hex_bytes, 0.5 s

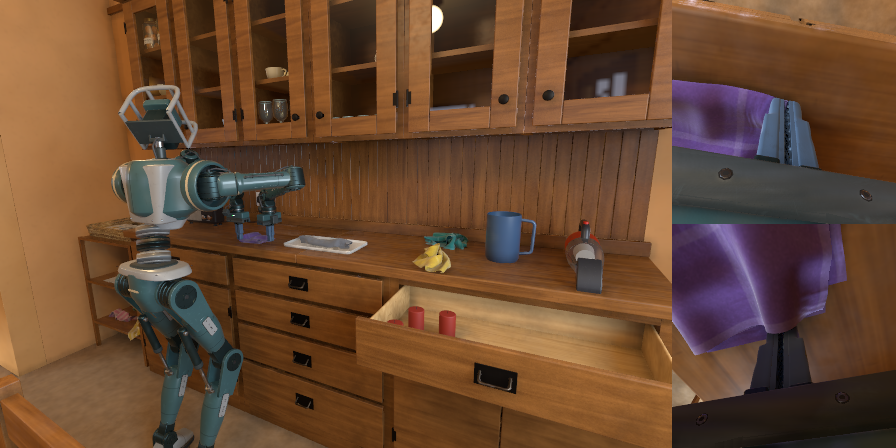R -320 399 1682, 0 100 0, 64 0 77, 2. L -468 388 1693, 2 100 0, -83 2 55, 2. Base. Camera 599, -1 20 98, 100 3 0

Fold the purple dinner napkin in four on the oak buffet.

7AD80C7FE800800800F8B7FB7A98077DE806803FFF800800800
